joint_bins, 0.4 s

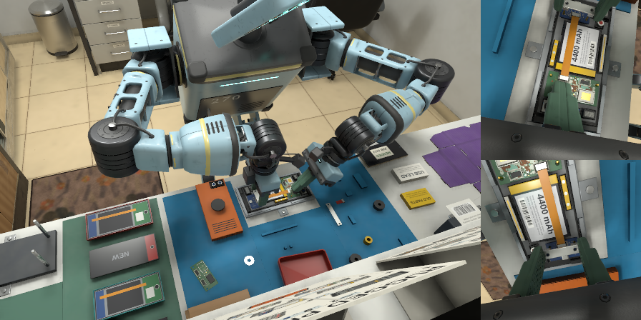R joints 130 23 -94 110 98 -87 -5, 439 -50 43, 0 0 -100, 100 3 0, 42. L joints 124 46 -96 121 99 -51 -17, 438 62 32, 1 -58 -81, -100 -3 0, 0. Torso joints 338. Base. Camera 882 -269 770, -60 22 -77, 30 95 4

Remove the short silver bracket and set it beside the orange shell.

137 161 129 148 136 124 115 73 129 128 129 128 129 127 128 0 127 128 128 128
